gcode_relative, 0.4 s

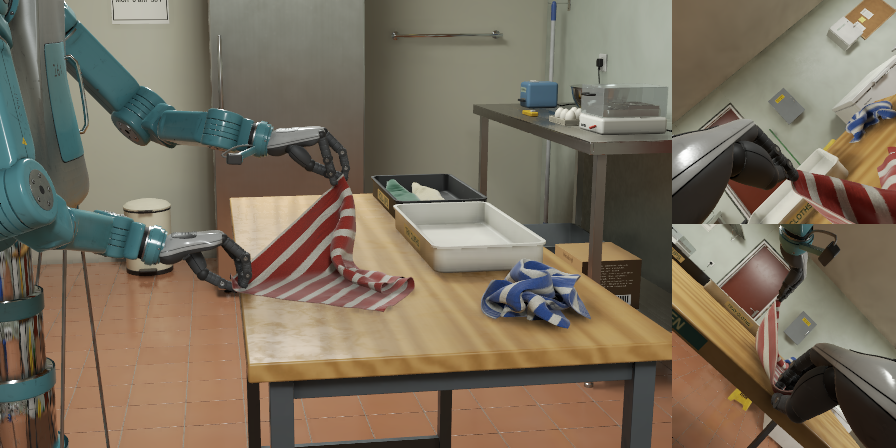R 393 -104 8, 59 0 -81, 81 0 59, 1, tips 16 42 122, 21 56 124, 4 59 124. L 580 22 162, 63 -11 -77, -76 13 -64, 0, tips 9 -51 121, 20 -38 121, 4 -56 128. Base. Camera 364 -1643 437, 12 97 -21, 99 -13 -1

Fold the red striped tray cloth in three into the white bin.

T1 G91 G1 X0.0 Y0.0 Z0.0 A0.0 B0.0 C0.0 S0.5
T1 M100 (thumb) 0.6 10.2 -4.3
T1 M100 (index) 0.4 -7.8 -2.4
T1 M100 (middle) 0.0 -6.5 -1.1
